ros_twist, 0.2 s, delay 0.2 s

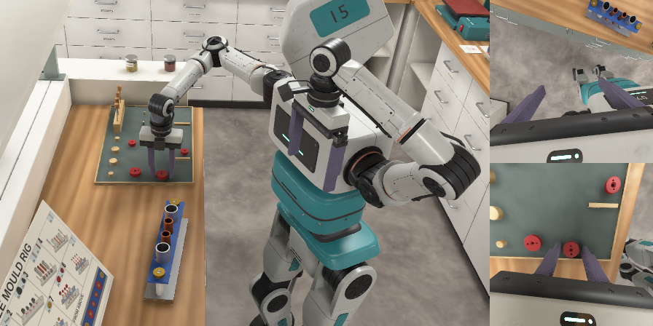R 360 -400 28, 0 0 -100, -87 50 0, 50. L 252 215 455, 0 0 -100, 0 -100 0, 128. Base. Camera 870 970 1169, -41 -69 -60, -88 47 7

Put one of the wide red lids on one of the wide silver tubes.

right_twist: {linear: {x: -0.001, y: -0.001, z: -0.001}, angular: {x: 0.00, y: 0.00, z: 0.00}}
right_gripper: {position: 0.026}
left_twist: {linear: {x: 0.000, y: 0.000, z: 0.000}, angular: {x: 0.00, y: 0.00, z: 0.00}}
left_gripper: {position: 0.128}
cmd_vel: {linear: {x: 0.000, y: 0.000}, angular: {z: 0.00}}
